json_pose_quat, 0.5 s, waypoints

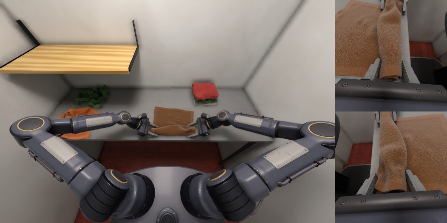R 392 -144 818, 1 75 -66, 100 -1 0, 68. L 390 76 818, -1 -74 -67, -100 1 0, 49. Base. Head 0 52. Camera 47 0 1468, 61 0 -79, 0 -100 0
{"right": {"position": [0.392, -0.144, 0.818], "rotation": [0.287, -0.647, -0.643, -0.292], "gripper": 0.068}, "left": {"position": [0.390, 0.076, 0.818], "rotation": [0.289, 0.641, -0.651, 0.288], "gripper": 0.049}, "base": [0.000, 0.000, 0.000], "head": [0.000, 0.908]}

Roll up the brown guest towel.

{"right": {"position": [0.411, -0.145, 0.817], "rotation": [0.288, -0.649, -0.643, -0.288], "gripper": 0.044}, "left": {"position": [0.405, 0.076, 0.818], "rotation": [0.289, 0.640, -0.650, 0.289], "gripper": 0.019}, "head": [0.002, 0.906]}
